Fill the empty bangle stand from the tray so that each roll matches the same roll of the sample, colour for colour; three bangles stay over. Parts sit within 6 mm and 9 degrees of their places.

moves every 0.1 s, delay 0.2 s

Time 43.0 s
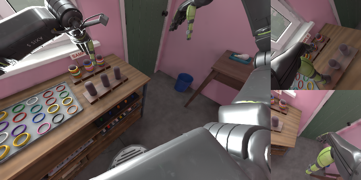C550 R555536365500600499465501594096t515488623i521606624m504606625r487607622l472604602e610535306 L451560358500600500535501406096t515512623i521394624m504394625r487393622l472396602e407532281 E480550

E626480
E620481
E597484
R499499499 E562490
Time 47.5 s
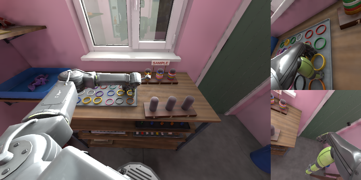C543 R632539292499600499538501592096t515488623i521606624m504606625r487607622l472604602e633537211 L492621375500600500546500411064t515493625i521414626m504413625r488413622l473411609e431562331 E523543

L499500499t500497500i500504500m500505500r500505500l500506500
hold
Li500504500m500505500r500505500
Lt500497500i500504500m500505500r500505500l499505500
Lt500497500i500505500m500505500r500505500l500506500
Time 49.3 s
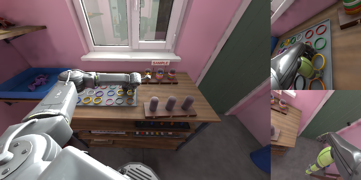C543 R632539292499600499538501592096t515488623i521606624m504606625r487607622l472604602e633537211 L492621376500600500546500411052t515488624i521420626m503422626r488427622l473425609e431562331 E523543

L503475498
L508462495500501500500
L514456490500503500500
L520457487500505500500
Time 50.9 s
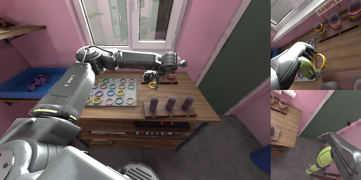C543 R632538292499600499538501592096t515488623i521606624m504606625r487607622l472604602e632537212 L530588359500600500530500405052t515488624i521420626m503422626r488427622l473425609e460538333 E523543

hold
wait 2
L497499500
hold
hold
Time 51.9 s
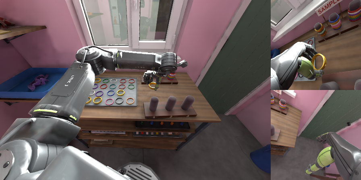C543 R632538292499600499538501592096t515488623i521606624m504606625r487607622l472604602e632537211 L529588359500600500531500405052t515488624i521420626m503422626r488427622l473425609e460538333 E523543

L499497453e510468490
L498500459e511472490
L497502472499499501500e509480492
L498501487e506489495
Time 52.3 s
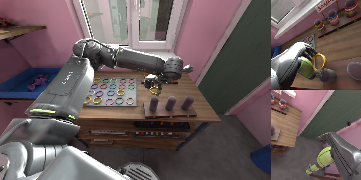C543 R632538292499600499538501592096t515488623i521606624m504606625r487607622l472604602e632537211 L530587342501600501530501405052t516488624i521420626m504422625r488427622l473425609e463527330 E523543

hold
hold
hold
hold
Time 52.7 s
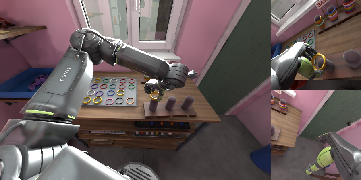C543 R632538292499600499538501592096t515488623i521606624m504606625r487607622l472604602e632537212 L529588337500600500531500405052t516488624i521420626m504422625r488427622l473425609e464524329 E523543

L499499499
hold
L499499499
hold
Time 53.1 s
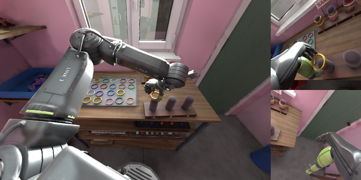C543 R632538292499600499538501592096t515488623i521606624m504606625r487607622l472604602e632537212 L530588337500600500531500405052t516488624i521420626m504422625r488427622l473425609e464524329 E523543

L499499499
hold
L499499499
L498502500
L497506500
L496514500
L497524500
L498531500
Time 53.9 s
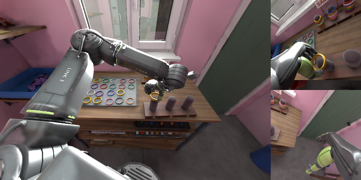C543 R632538292499600499538501592096t515488623i521606624m504606625r487607622l472604602e632537212 L529590337500600500531500405052t516488624i521420626m504422625r488427622l473425609e464526329 E523543

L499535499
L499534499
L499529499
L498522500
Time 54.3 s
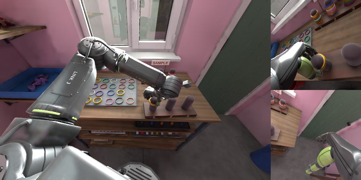C543 R632538292499600499538501592096t515488623i521606624m504606625r487607622l472604602e632537212 L529604337500600500531500405052t516488624i521420626m504422625r488427622l473425609e467533331 E523543

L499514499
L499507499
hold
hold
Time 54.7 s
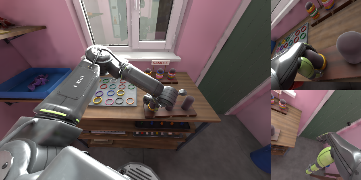C543 R632538292499600499538501592096t515488623i521606624m504606625r487607622l472604602e632537212 L529613337500600500531500405052t516488624i521420626m504422625r488427622l473425609e468538332 E523543

hold
Lt499491499i499505499m500504499
Lt500497500i500502500m500501500
L499498500t500501500i500499500m500499500r500499500l500499500
L499496500t500503500i500497500m500497500r500496500l500496500
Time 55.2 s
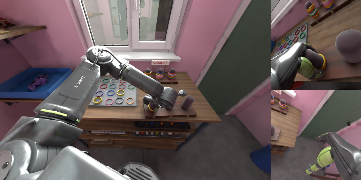C543 R632538292499600499538501592096t515488623i521606624m504606625r487607622l472604602e632537212 L529613337500600500531500405052t516488624i521420625m504422625r488427622l473425609e468538332 E523543

L499489500t500505500i500495500m500495500r500494500l500494500
L498479500t500511500i500488500m500487500r500485501l500483499
L499464499t500508500i500491500m500489500r500485500
L499452501t499504500i500495500r500488500
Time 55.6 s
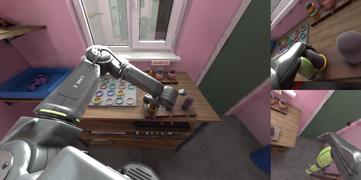C543 R632538292499600499538501592096t515488623i521606624m504606625r487607622l472604602e632537212 L529610337500600500531500405060t516492624i521416626m504418625r488423622l472420609e467535331 E523543

L496447506
L493449513
L487457525500499500500t500499500
L482467536500498500500
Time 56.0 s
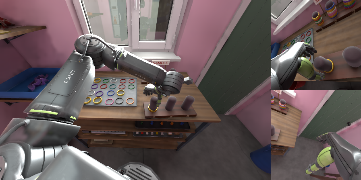C543 R632538292499600499538501592096t515488623i521606624m504606625r487607622l472604602e632537212 L528590339500600500531500405075t515498625i521408626m504409625r488409622l472407608e462524329 E523543

L478479544500496500500
L477490547500496500500
L476500549501495500500
L477507549501495499500
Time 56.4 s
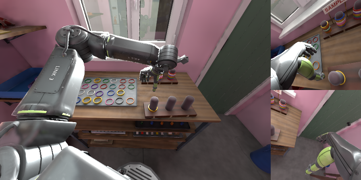C543 R632538292499600499538501592096t515488623i521606624m504606625r487607622l472604602e632537212 L521578355500600499535500406074t515498624i521409626m504409625r488408622l472407608e452523329 E523543

L477512547501494499500
L477516546501494500500
L477519545501494500500
L478523544501494500500
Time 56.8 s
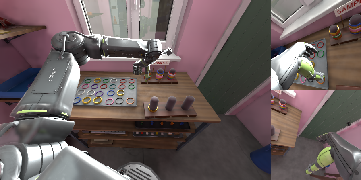C543 R632538292499600499538501592096t515488623i521606624m504606625r487607622l472604602e632537211 L511582376500600499542500409074t515498624i521409626m504409625r488408622l472407608e448528331 E523543

L480526542501494500500
L481529541501494500500
L481532539501494499500
L482535536501495499500
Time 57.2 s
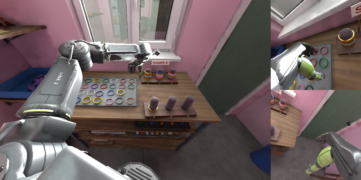C543 R632538292499600499538501592096t515488623i521606624m504606625r487607622l472604602e632537211 L502592395500600499550500413074t515498624i521409626m504409625r488408622l472407608e450536333 E523543

L484538533501495500500
L487537528501496500500
L492529519
L495520511502499500500
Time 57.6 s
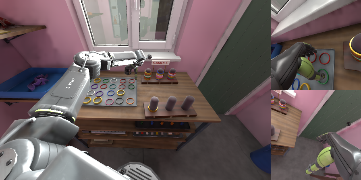C543 R632538292499600499538501592096t515488623i521606624m504606625r487607622l472604602e632537211 L494607410500600499557499418074t515498624i521409626m504408625r488408622l472407608e457548334 E523543

L498509504
L499502501501499500500
L500500499
hold
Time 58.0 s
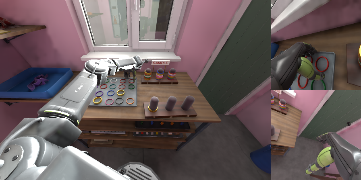C543 R632538292499600499538501592096t515488623i521606624m504606625r487607622l472604602e632537211 L492615415500600500558500419074t515498624i521409626m504408625r488408622l472407608e460552334 E523543

L499501499t500495500i500503500m500505500r500504500l500504501
L499506498
L500513497i500503500m500505500l500505501
L500514498t500496500i500503500m500505500r500504500l500506500
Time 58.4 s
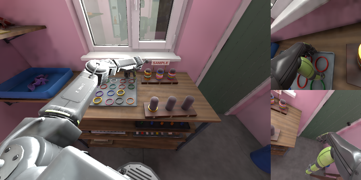C543 R632538292499600499538501592096t515488623i521606624m504606625r487607622l472604602e632537211 L493615415500600500559500419073t515497625i521409626m504409625r488409622l472408608e460552334 E523543

L500511499t500496500i500504500m500505500r500504500l500506500
L499506499500500499500t500496500m500505500r500504500l500505500
Lt500496500i500504500m500505500r500505500l500506500
Lt500496500i500504500m500505500r500505500l500506500
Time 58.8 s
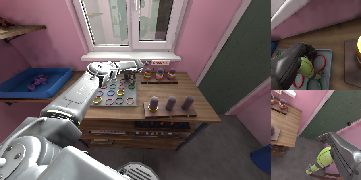C543 R632538292499600499538501592096t515488623i521606624m504606625r487607622l472604602e632537211 L493621414500600500559501419061t515491624i521414626m504417625r488415622l473417609e461555334 E523543

L499501499t500496500i500504500m500505500r500505500l500505500
L499500499t500501500i500504500m500501500r500505500l500505500
L500498498i500505500r500505500l500505500
L500489495m500499500r500506500l500505500
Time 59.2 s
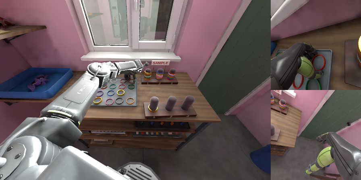C543 R632538292499600499538501592096t515488623i521606624m504606625r487607622l472604602e632537211 L493621414500600501559501419055t515489625i521417626m504419625r488421622l472423609e461555334 E523543

L501478490t500498500i500500499m500501500r500501500l500497500
L504468478500501500500t500492500i500501500m500502500l500495500
L508463465500503500500t500487499i500503499m500503499e477466499
L511465456499504500500t500487499i500506500m500503499e476467496
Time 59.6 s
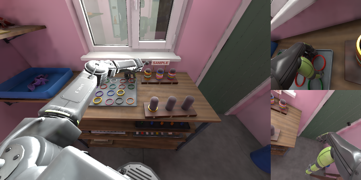C543 R632538292499600499538501592096t515488623i521606624m504606625r487607622l472604602e632537211 L493617412500600500559500419056t515491624i521420626m504419625r488426622l472427609e458552334 E523543

L513470451499505500500m500504499e480475496
L516475449499506500500t501489499i499508500m500506500r500502500l500502500
L517477449499507500500m500506499
L519480448499507500500
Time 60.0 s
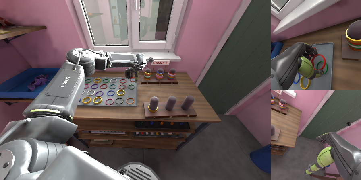C543 R632538292499600499538501592096t515488623i521606624m504606625r487607622l472604602e632537211 L499601393500600501553501415053t515487624i521419625m504419625r488424622l472422609e446537333 E523543

L521482448499507500500
L523485447499508500500
L524487448499508500500
L527489448499507500500
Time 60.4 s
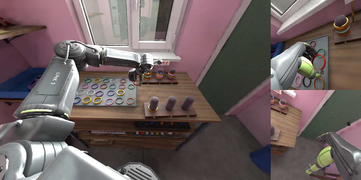C543 R632538292499600499538501592096t515488623i521606624m504606625r487607622l472604602e632537211 L508593371500600501544501410053t516488624i521419626m504420625r488426622l472424609e446531331 E523543

L529492450499506500500
L531495452499506500500
L529496457499505500500
L523498467
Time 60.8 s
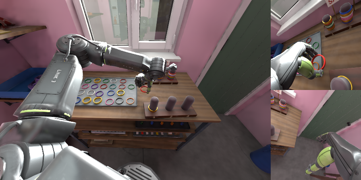C543 R632538292499600499538501592096t515488623i521606624m504606625r487607622l472604602e632537211 L520590350500600501535501406053t516488624i521419626m504420625r488426622l472424609e456527331 E523543

L516499479499501500500e522496496
L507500490t499488499
hold
hold
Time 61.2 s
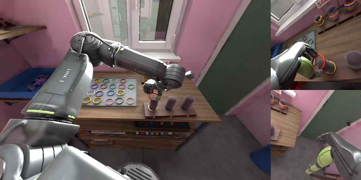C543 R632539292499600499538501592096t515488623i521606624m504606625r487607622l472604602e632537212 L529589338500600500531500405053t516488624i521419626m504420625r488426622l472424609e464526329 E523543

hold
hold
hold
L500506500
L500515500
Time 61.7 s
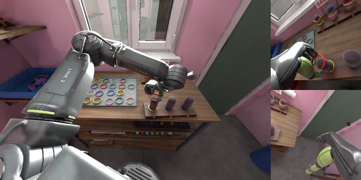C543 R632539292499600499538501592096t515488623i521606624m504606625r487607622l472604602e632537212 L530589337500600500531500405053t515488624i521419626m504420625r488426622l472424609e464526329 E523543

L499527500
L498536499
L498538499
L499534499
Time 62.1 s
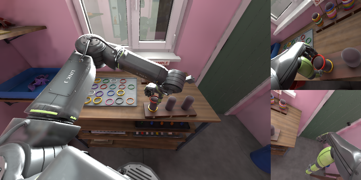C543 R632539292499600499538501592096t515488623i521606624m504606625r487607622l472604602e632537212 L530598337500600500531500405053t515488624i521419626m504420625r488426622l472424609e466532331 E523543

L499525500
L498516500
L499507499
hold
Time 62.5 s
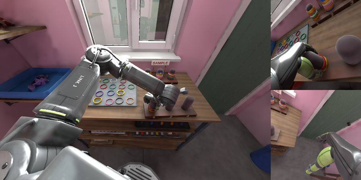C543 R632539292499600499538501592096t515488623i521606624m504606625r487607622l472604602e632537211 L530611337500600500531500405053t515488624i521419626m504420625r488426622l472424609e468537332 E523543

hold
Lt502488499i500507499
Lt501491499i500505499m501504499
Lt500497500i500502500m500501500
Lt500501500i500499500m500499500r500499500l500499500
L499499499t500503500i500497500m500497500r500496500l500496500
L498497499t500505500i500495500m500495500r500494500l500494500
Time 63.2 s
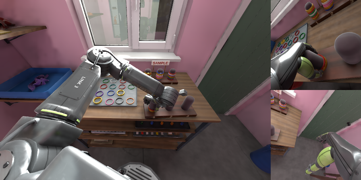C543 R632539292499600499538501592096t515488623i521606624m504606625r487607622l472604602e632537212 L530613337500600500531500405055t514489624i521418625m503419625r488426622l472424609e469538332 E523543

L498490499t500511500i500488500m500488500r500486500l500483499
L499480500t500508500i500492500m500491500r500486500
L499465500r500489499
L499453501t501500500
L496448504
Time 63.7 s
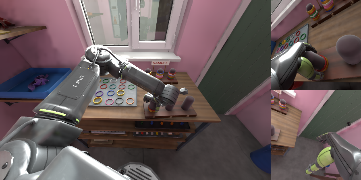C543 R632539292499600499538501592096t515488623i521606624m504606625r487607622l472604602e632537211 L530609337500600500531500405073t514497625i521408626m503409625r488413622l472408608e468536332 E523543

L492450510
L486458521
L479467531
L474482539
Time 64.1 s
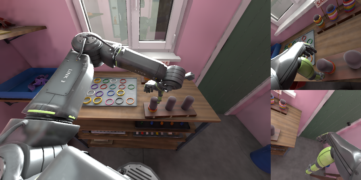C543 R632539292499600499538501592096t515488623i521606624m504606625r487607622l472604602e632537212 L528586341500600500531500405074t515498625i521408625m504408625r488408621l472408608e460524329 E523543

L472495542
L472506543
L472513542
L472519540
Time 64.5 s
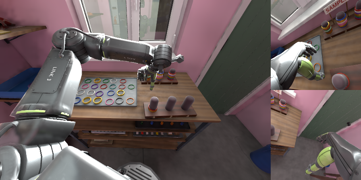C543 R632538292499600499538501592096t515488623i521606624m504606625r487607622l472604602e632537211 L517580357500600499531499405074t515498625i521408625m504408625r488408621l472408608e447525330 E523543

L473523538e482514502
L475528537e486515502
L476530536
L477534533
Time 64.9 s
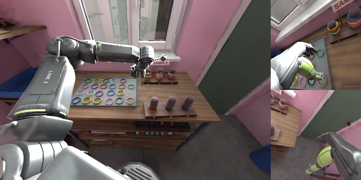C543 R632539292499600499538501592096t515488623i521606624m504606625r487607622l472604602e632537211 L507587373500600499531499405074t515498625i521408625m504408625r488408621l472408608e441530330 E523543

L479536530
L482538526501501499500
L485536522
L489529515
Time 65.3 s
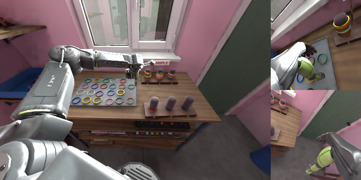C543 R632538292499600499538501592096t515488623i521606624m504606625r487607622l472604602e633537211 L497604389500600499531499405074t515498625i521408625m504408625r488408621l472408608e437540332 E523543

L494519508
L497509503
hold
hold
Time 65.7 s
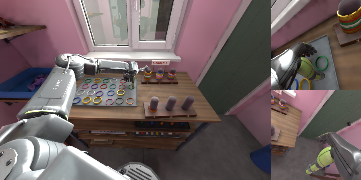C543 R632538292499600499538501592096t515488623i521606624m504606625r487607622l472604602e633537211 L493615395500600500530500405074t515498625i521408625m504408625r488408621l472408608e437545332 E523543

hold
L500506499t500496500i500505500m500505500r500506500l500506501
L500512499l500506501
L499514499t500496500i500505500m500505500r500506500l500505500
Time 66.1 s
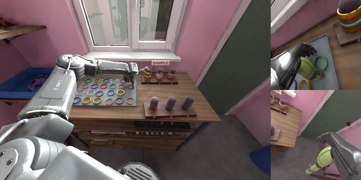C543 R632538292499600499538501592096t515488623i521606624m504606625r487607622l472604602e633537211 L493616395500600500530500405073t515497625i521409625m504409625r488409621l473410609e437546333 E523543

L499510500t500496500i500505500m500505500r500505500l499499499
L499505500t500496500i500505500m500505500r500505500l499497498
Lt500496500i500505500m500505500r500505500l499497498
Lt500496500i500505500m500505500r500505500l499497498
